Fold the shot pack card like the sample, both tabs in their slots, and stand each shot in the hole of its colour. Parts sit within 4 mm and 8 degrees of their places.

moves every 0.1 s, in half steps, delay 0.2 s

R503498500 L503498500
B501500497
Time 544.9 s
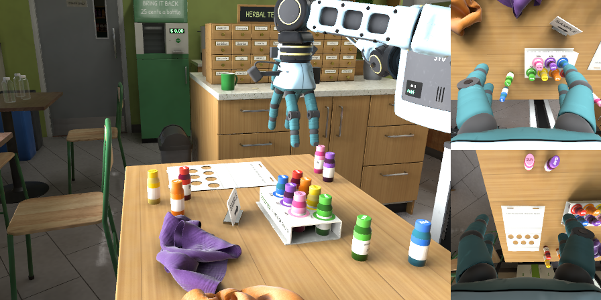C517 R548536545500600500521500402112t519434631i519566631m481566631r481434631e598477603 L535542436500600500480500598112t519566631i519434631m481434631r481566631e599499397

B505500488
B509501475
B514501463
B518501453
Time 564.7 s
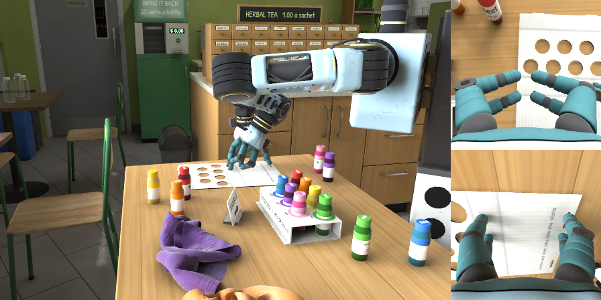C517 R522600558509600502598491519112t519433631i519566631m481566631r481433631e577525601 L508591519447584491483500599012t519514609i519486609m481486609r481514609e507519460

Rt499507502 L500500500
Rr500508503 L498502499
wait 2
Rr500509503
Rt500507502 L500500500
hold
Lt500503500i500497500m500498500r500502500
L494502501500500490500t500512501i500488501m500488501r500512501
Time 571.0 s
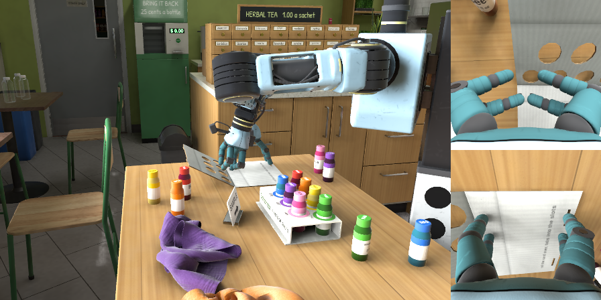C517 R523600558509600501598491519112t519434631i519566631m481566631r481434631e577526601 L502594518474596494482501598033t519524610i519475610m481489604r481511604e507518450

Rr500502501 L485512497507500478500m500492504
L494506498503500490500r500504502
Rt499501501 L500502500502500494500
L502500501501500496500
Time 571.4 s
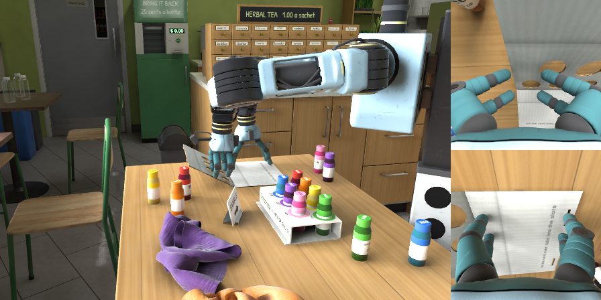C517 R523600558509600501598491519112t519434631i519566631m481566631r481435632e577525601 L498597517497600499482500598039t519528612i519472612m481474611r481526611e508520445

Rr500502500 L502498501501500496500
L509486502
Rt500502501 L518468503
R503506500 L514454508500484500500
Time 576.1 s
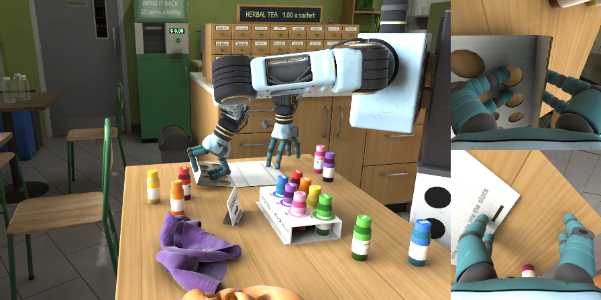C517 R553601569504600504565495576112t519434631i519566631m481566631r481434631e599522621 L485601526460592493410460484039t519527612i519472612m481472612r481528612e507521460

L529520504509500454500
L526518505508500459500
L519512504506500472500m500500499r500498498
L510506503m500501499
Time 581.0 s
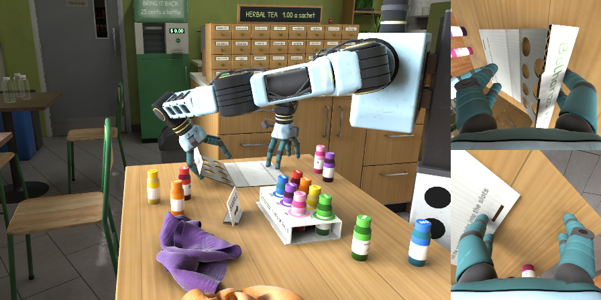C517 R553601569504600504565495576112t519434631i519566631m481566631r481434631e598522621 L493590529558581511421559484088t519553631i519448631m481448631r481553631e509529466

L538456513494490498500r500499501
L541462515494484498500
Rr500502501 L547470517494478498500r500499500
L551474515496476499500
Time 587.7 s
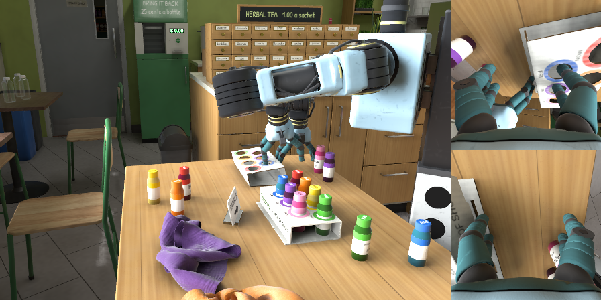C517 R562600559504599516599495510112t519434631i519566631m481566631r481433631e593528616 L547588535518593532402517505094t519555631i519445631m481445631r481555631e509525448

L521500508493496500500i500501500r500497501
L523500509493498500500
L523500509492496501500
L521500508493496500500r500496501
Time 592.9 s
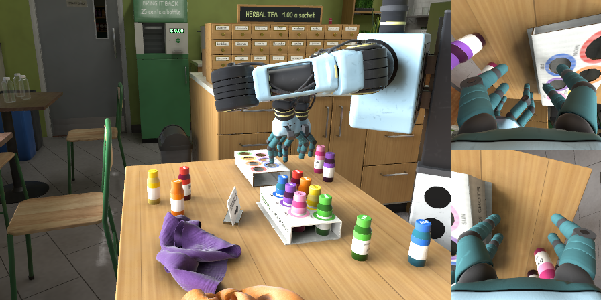C517 R562592564501598518592492537075t519455631i519546632m481546632r481453632e596522620 L551584536516595526401517500073t519555631i519466631m481464631r481536631e508524454

R506402489494500498500t500506500i500490500m500490500r500511500 L462432484496508502500t500494501i500508499m500506499r500494499
R512392477486500499500t500505500i500496500m500496500r500504500 L429438475494514505500t500496500i500501500m500502500r500498500
R517414460474502501500t500503500i500496500m500496500r500505500 L396458463491520508500t500490499
R521450451470502500500t500503499i500496499m500496499r500504499 L378480457490522510500t500490499
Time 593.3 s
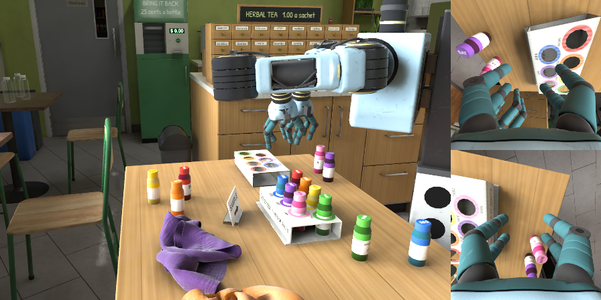C517 R563576563502599516592492537052t519466631i519534632m481534632r481465632e597515621 L546572533516596525401516503065t519552632i519471631m481469631r481531631e507518450

R516482462476502499500t500506499i500490498m500490498r500510498 L368494453490524510500t500489500
Rt500501500i500499500m500499500r500502500 L364500452490524510500t500488500
R504500495 L364500452490524513500t500499500i500502500m500502500r500498500
L365502450490524513500t500497500i500507499m500508499r500492499
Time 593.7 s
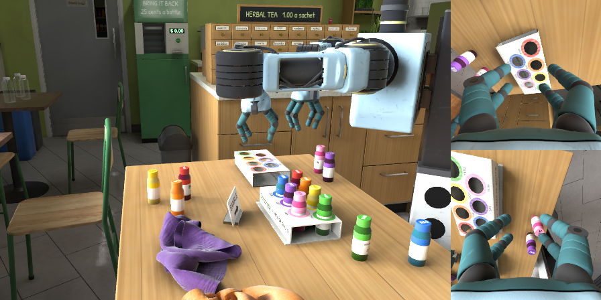C517 R566567556501600501593499537040t519471631i519528631m481528631r481472631e600512623 L521568525514598517402511517053t519538631i519469631m481469631r481531631e510514439

Ri500502500m500502500 L365502450489524514500t500495500i500499500m500500499r500501500
Rt500499500r500499500e502500501 L365502450488524513500t500495500i500498500m500498500r500502500e499490502
L365500450488522513500t500495500
L365500450490522513500t500498500
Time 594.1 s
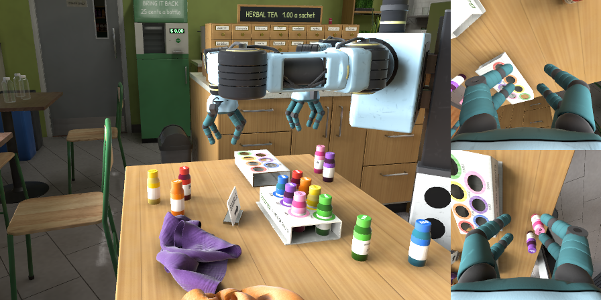C517 R566567555501600500593499537045t519470631i519531631m481531631r481470631e601512623 L499568517510599511405506530046t519534631i519472631m481472631r481528631e511514436

L367500451490522513500
L374502452490522513500
L395500460490520513500
L423500470493514510500
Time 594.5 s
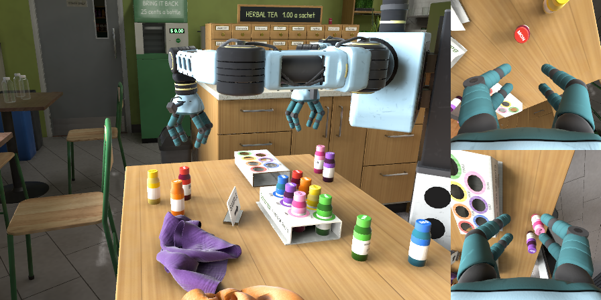C517 R566567555501600500593499537046t519469631i519531631m481531631r481469631e601512623 L475567508505600504410503543046t519532631i519469631m481469631r481531631e510513438

L456500482494508508500
hold
hold
L500500500
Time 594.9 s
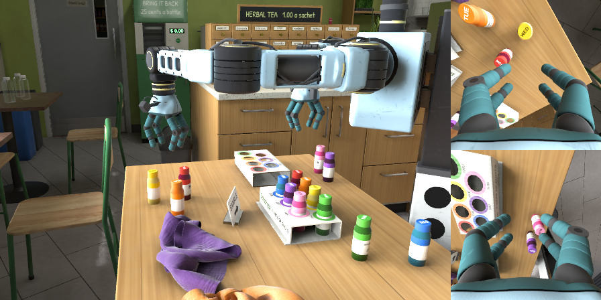C517 R566567555501600500593499537046t519469631i519531631m481531631r481469631e601512623 L462568504501600500413500550046t519532631i519469631m481469631r481531631e509512443

hold
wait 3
L504498501
L506496502
hold
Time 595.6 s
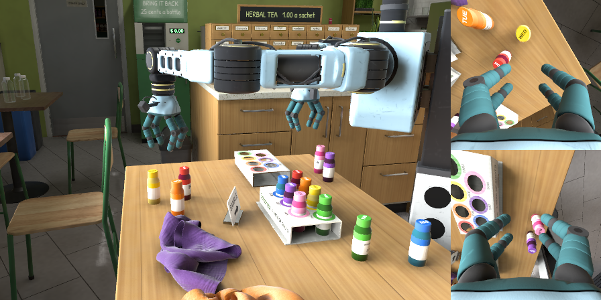C517 R566567555501600500593499537046t519469631i519531631m481531631r481469631e601512623 L461568504500600500414500550046t519532631i519469631m481469631r481531631e509512443

hold
hold
B499500500
B490500500
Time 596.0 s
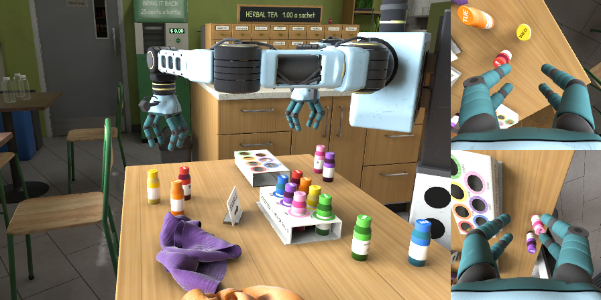C517 R566567555501600500593499537046t519469631i519531631m481531631r481469631e601512623 L462567504499600500414500550046t519532631i519469631m481469631r481531631e509512443

B476500501
B465500501
B464499502
B473499501
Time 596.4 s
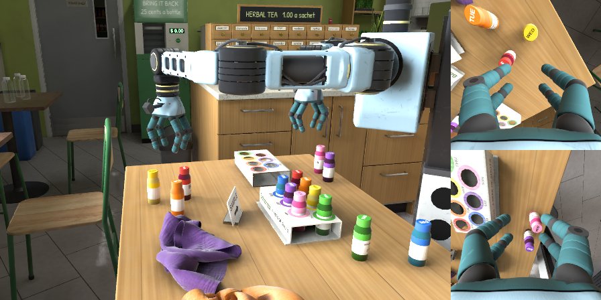C517 R573567551502600500593499537046t519469631i519531631m481531631r481469631e608512619 L469568500500600499413500550046t519532631i519469631m481469631r481531631e516512438

hold
hold
hold
hold
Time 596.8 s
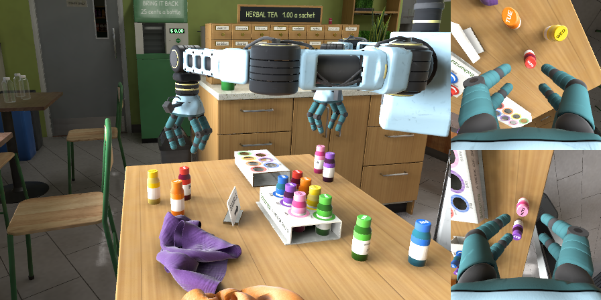C517 R580567548501600500593499537046t519469631i519531631m481531631r481469631e614512615 L476567496499600500413499550046t519531631i519469631m481469631r481531631e523512435

hold
hold
hold
hold
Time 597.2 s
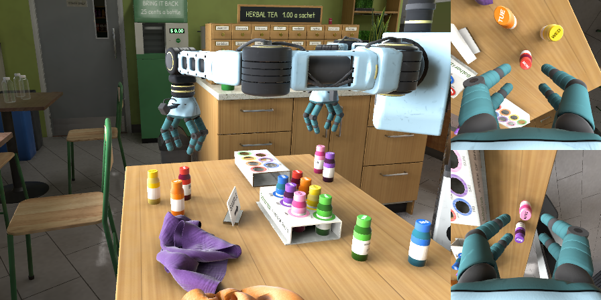C517 R580567548501600500593499537046t519469631i519531631m481531631r481469631e614512616 L476567496499600500413499550046t519531631i519469631m481469631r481531631e522512435

hold
hold
hold
hold
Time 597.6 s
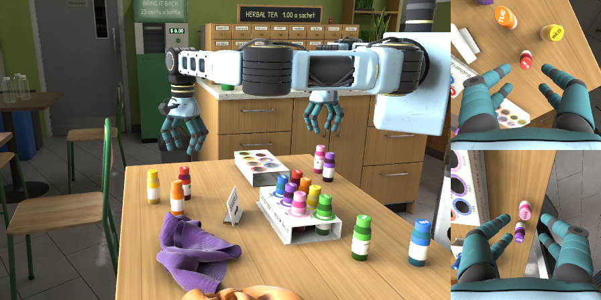C517 R579567548501600500593499537046t519469631i519531631m481531631r481469631e614512616 L475568496500600500413500550046t519531631i519469631m481469631r481531631e522512435

L501520498t500495500i500505500m500505500r500495500
L498542499
L498562496t500495500i500505500m500505500r500495500
L498568496t500494500i500505500m500506500r500495500
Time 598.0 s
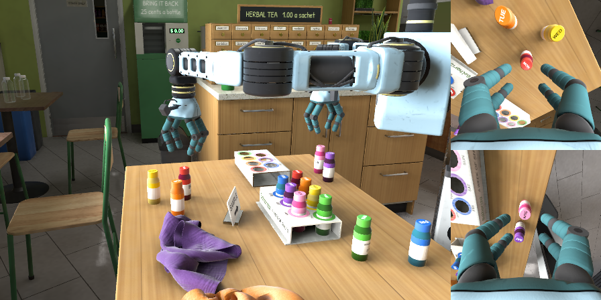C517 R579567548501600500593499537046t519469631i519531631m481531631r481469631e614512616 L475571496500600500413500550040t519528631i519472631m481472631r481528631e522514435

L500566497t500495500i500505500m500506500r500495500
L501560498t500494500i500505500m500506500r500495500
L503554500t500494500i500505500m500506500r500495500
L503546500t500494500i500505500m500506500r500495500
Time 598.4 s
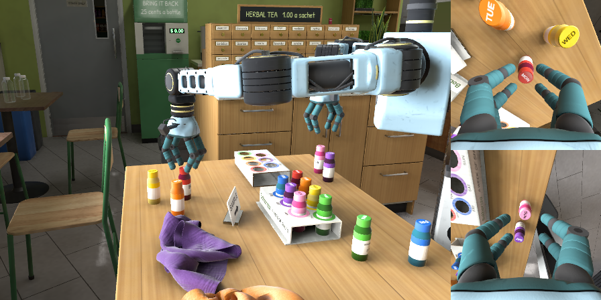C517 R579567548501600500593499537046t519469631i519531631m481531631r481469631e614512616 L474581495500600500413500550029t519523631i519477631m481478631r481523631e522517436

L503528500t500494500i500505500m500506500r500495500
L503512500t500494500i500505500m500506500r500495500
Lt500494500i500505500m500506500r500495500
Lt500494500i500505500m500506500r500495500
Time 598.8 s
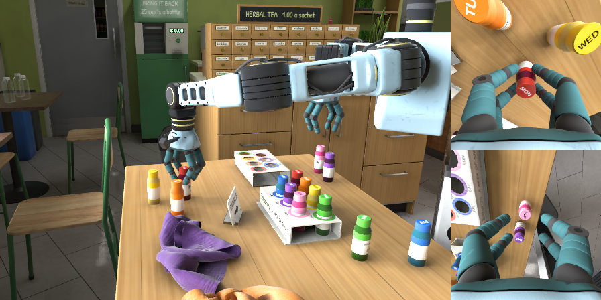C517 R579567548501600500593499537046t519469631i519531631m481531631r481469631e614512616 L474589495500600500413500550016t519515631i519483631m481484631r481518631e522520437

L503498500501500498500t500500499i500505500m500500499r500495500
Lt500498499i500501500m500503499r500499500
Lt500494498i500506498m500508497r500495498
Lt500491497i500510496m500514495r500490496
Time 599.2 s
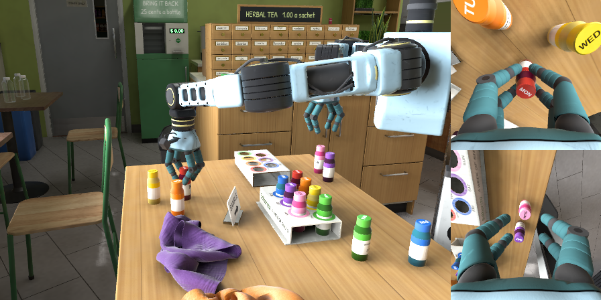C517 R579567548501600500593499537046t519469631i519531631m481531631r481469631e614512616 L475589495500600500413500550010t519513631i519487632m481486632r481514632e522521437

Lt499490496i500513494m500516493r500487494
Lt499491496m500514494
hold
hold
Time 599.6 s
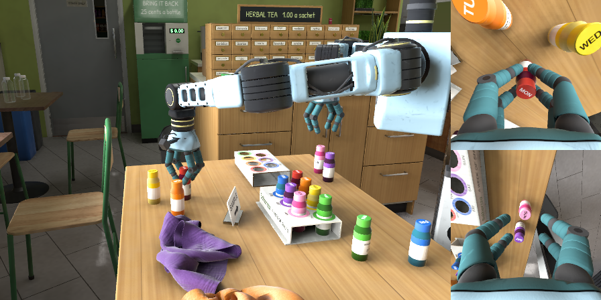C517 R579567548501600500593499537046t519469631i519531631m481531631r481469631e614512616 L475589495500600500413500550005t519510631i519488631m481489631r481512631e522521437

hold
hold
hold
L501496498
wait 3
L503472500
L503442500
L503406500
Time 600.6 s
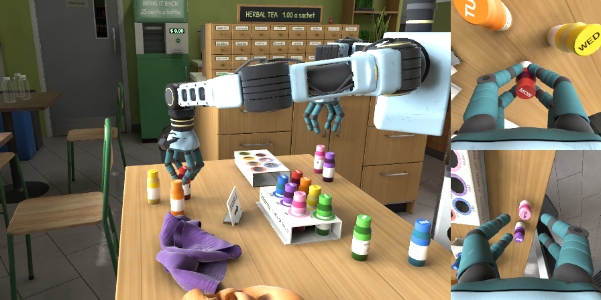C517 R579567548501600500593499537046t519469631i519531631m481531631r481469631e614512616 L474589495500600500413500550005t519510631i519489631m481489631r481512630e522520437

L508384503
L525378513
L547390524500502500500
L578426543
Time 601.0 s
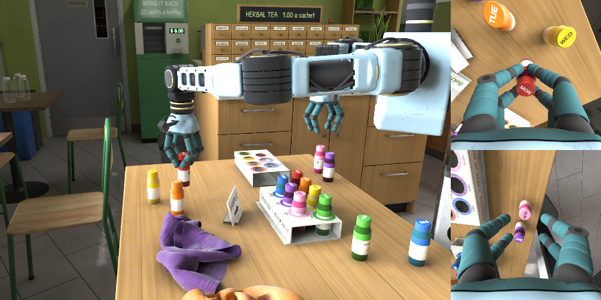C517 R579567548501600500593499537046t519469631i519531631m481531631r481469631e614512616 L474575495500600500413500550003t520508630i519489630m481490631r481511630e523516435

L603462556498504499500e500482503
L617488564498506499500
L620498566498506499500
L622500567
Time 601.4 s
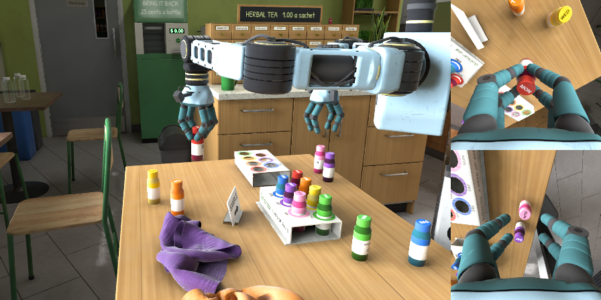C517 R579567548501600500593499537046t519469631i519531631m481531631r481469631e614512616 L489560503499600500414499551003t520508630i519489630m481490631r481511630e523510434

L623502569501504498500
L622508567501506498500
L617514564
L600516554500504497500
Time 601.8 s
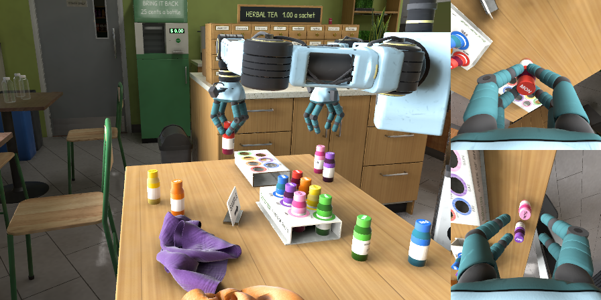C517 R579567548501600500593499537046t519469631i519531631m481531631r481469631e614512616 L510560515499600500416499554003t520508630i519489630m481490631r481511630e521510440

L578516540
L548512523501502498500
L523506509
hold
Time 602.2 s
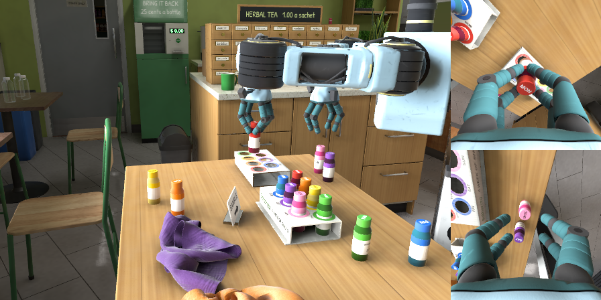C517 R579567548501600500593499537046t519469631i519531631m481531631r481469631e614512616 L526563524499600500417500556003t520508630i519489630m481490631r481511630e520511448

hold
hold
hold
hold
hold
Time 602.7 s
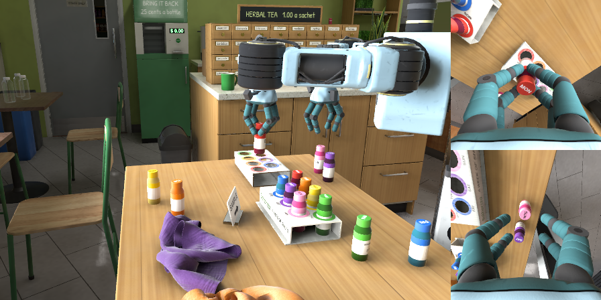C517 R579567548501600500593499537046t519469631i519531631m481531631r481469631e614512616 L528564525500600500417499556003t520508630i519489630m481490631r481511630e520511448

L501500498
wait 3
R500520500t500505500i500495500m500495500r500505500 L497520498502500491500
R498542499 L491542496504502481500e500518490
R498562499500500503500t500505500i500495500m500495500r500506500 L486558495505502474500e502530487
R498570499t500505500i500495500m500495500r500506500 L484558495506500475500
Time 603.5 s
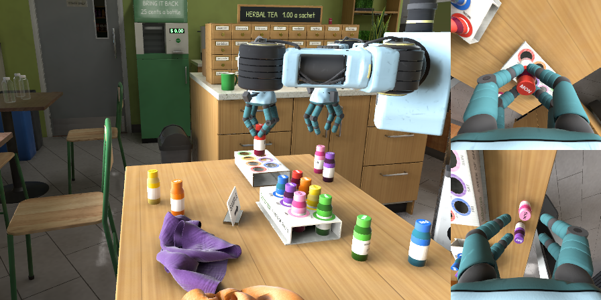C517 R579569548501600500593499537042t519471631i519529631m481529631r481471631e614512616 L527566525502600501417502556003t520508630i519489630m481490631r481511630e520512448

R500568500t500505500i500495500m500495500r500506500 L489546494504500481500
R503562500t500505500i500495500m500495500r500506500 L495530496
R503554500t500505500i500495500m500495500r500506500 L495516496
R503546500t500505500i500495500m500495500r500506500 L494506498
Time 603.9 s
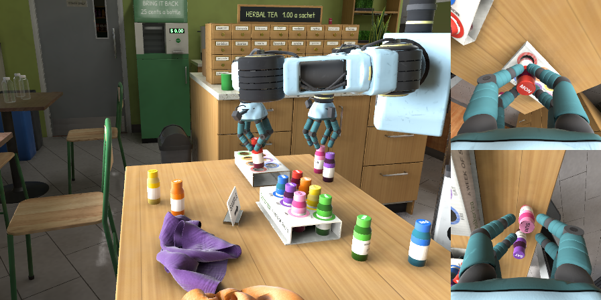C517 R578581548501600500593499537030t519477631i519523631m481523631r481478631e614518615 L525575524517598503419512557003t520508630i519489630m481490631r481511630e521517446

R501530498t500505500i500495500m500495500r500506500 L494504498500500503500
Rt500505500i500495500m500495500r500506500 L498504499500500507500
Rt500505500i500495500m500495500r500506500 L507508500498500513500
Rt500505500i500495500m500495500r500506500 L516514502495500521500
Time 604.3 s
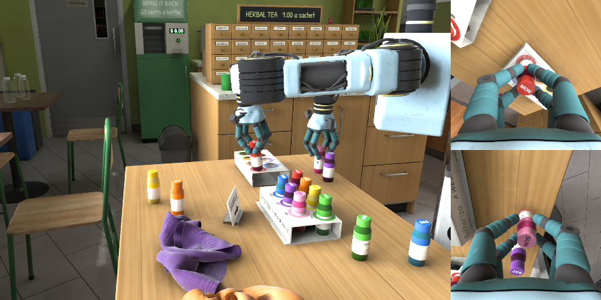C517 R579589548500600500593500537017t519484631i519517631m481517631r481485631e613523615 L524577524516599503419512557003t520508630i519489630m481490631r481511630e521518446

Rt500505500i500499500m500495500r500501500 L520524503495500524500
Rt500502499i500497499m500497499r500504498 L519534504495500521500
Rt500504498i500492497m500492497r500509496 L515536503498500513500
Rt500507497i500486495m500488495r500514494 L510534500500500507500
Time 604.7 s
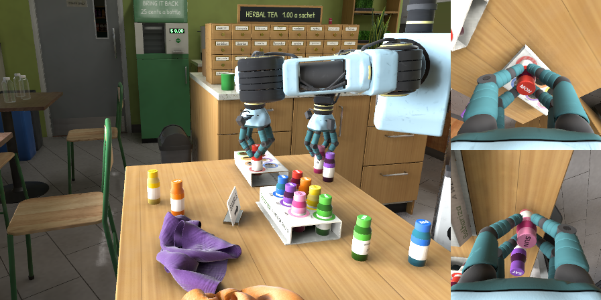C517 R579589548500600500593500537012t519488632i519516632m481515632r481487632e613523615 L526581524505600501418504557003t520508630i519489630m481490631r481511630e521518447

Rt500508496i500486494m500487494r500514494 L506524499
L504516498
hold
Rt499505498i500490496m500491497r500510496
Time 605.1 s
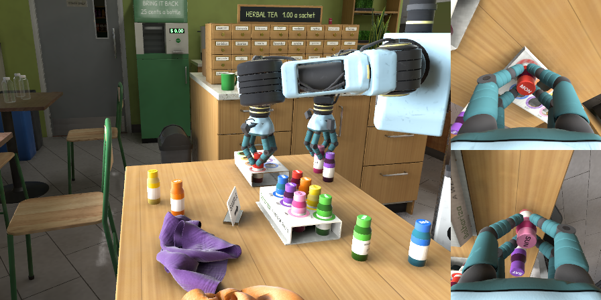C517 R579589548500600500593500537008t519489630i519513631m481512630r481490631e613523615 L527587524500600500418500557003t520508630i519489630m481490630r481511630e521520449

Rt499504499i500492497m500493498r500508497
hold
Rm500493497
hold
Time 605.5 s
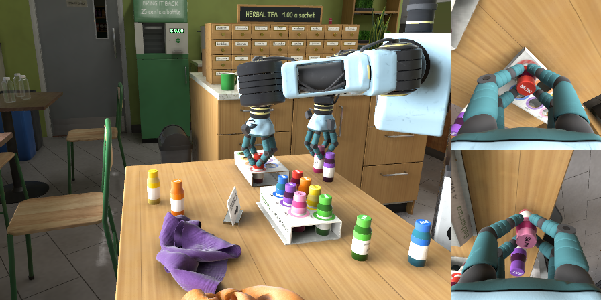C517 R579589548500600500593500537008t519489630i519513631m481512631r481490631e613523615 L527587524500600500418500557003t520508630i519489630m481491630r481511630e521520449

hold
hold
R501498498
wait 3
L501498498
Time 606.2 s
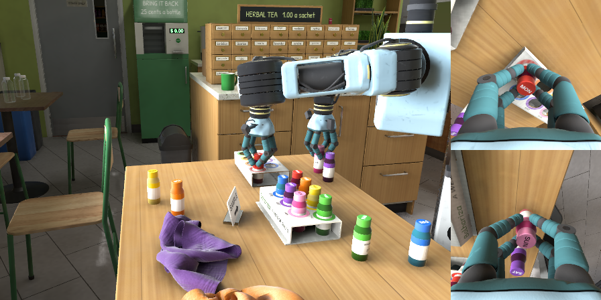C517 R578589548500600500593500537008t519489631i519513631m481512630r481490631e613523615 L527587524500600500418500557003t520508630i519489630m481491630r481511630e521520449

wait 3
R503472500 L503500500t499495497i500509496m500510495r500491496
R503442500 L503496500t499504500i500499499m500500499r500501499
R501406498 L503474500t499516501i500486501m500486501r500514501
R497384500t499506498i500491497m500492497r500510496 L500446497t499521501i500480501m500479501r500519501
R479378505500498500500t499507497i500489496m500490496r500511495 L491412488t499520500i500480501m500478500r500520501
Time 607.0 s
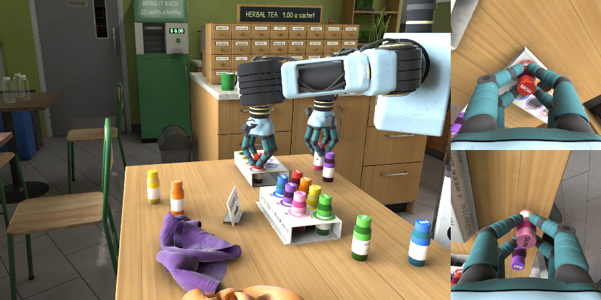C517 R579585548500600500593500537008t519489631i519513631m481512630r481490631e614521615 L527587524500600500418500557004t520510630i519489630m481490630r481512630e521520449

R454390511i500488495m500489495r500512494 L478396476t500510500i500488500m500487500r500511500
R418426517498496499500 L449418448t500503500i500495500m500495500
R389462522498494499500r500512495 L423454419i500499500r500501500
R372488525500494500500 L405482400
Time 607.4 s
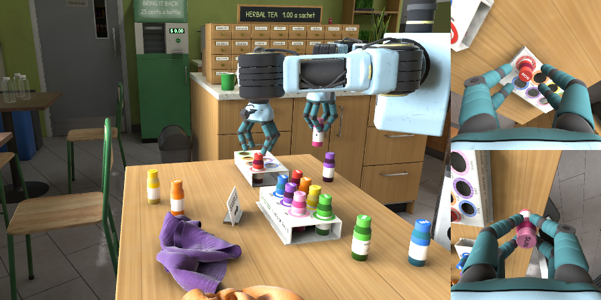C517 R573562549499600500592500538008t519489630i519513631m481512630r481491630e611511614 L524571522500600501418500557047t519532631i519469631m481469631r481531631e521514443

R368498527502494501500 L401494392497500500500
R370506528e446496455 L401498392
R376514530500496503500e447498454 L400498394e524496441
R395516527500496503500 L401498395e524492448
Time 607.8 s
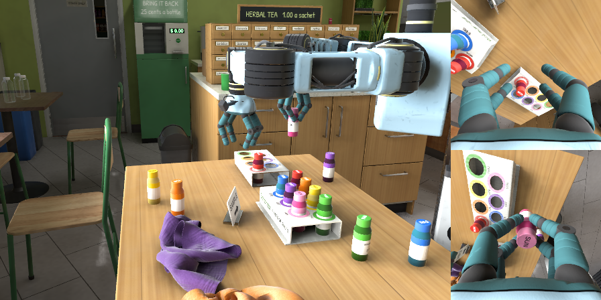C517 R553560553501600499591499541008t519489630i519513631m481512630r481491630e605511610 L510568507501600501418500557047t519531631i519468631m481468631r481532631e524513431

R420516521500496503500 L401500395
R456512512 L403508396
R481506506 L406514401
L423516419
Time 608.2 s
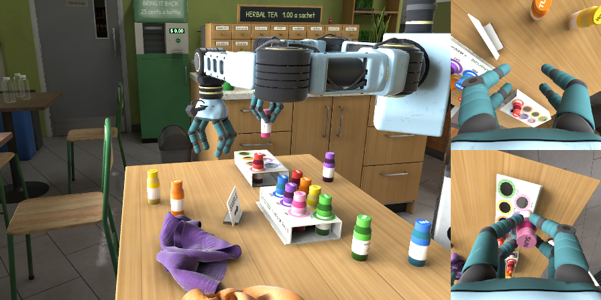C517 R534562558501600499590499543008t519489630i519513631m481512630r481491630e596510602 L491568488501600500418501557047t519531631i519468631m481468631r481532631e528513421

L445516440
R504500501500500503500 L471512466
hold
hold
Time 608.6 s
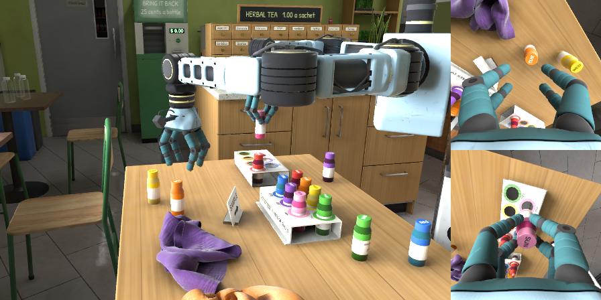C517 R531563559500600499590500544008t519489630i519513631m481512630r481491630e595511601 L476571472501600500418501557047t519531631i519468631m481468631r481532631e530514417

L502498501
hold
R502498501
hold
L503498502
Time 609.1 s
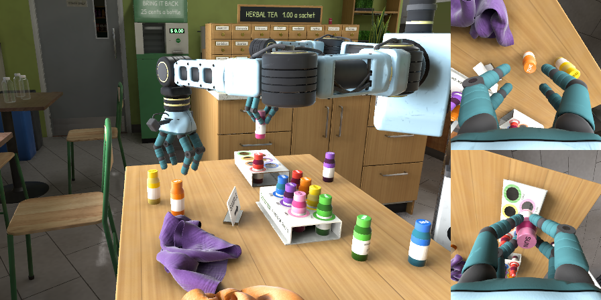C517 R531563559499600500590501544008t519489630i519513631m481512630r481491630e595511601 L474571470500600500418500557047t519531631i519468631m481468631r481532631e530514417

L503496502
hold
hold
L503498502
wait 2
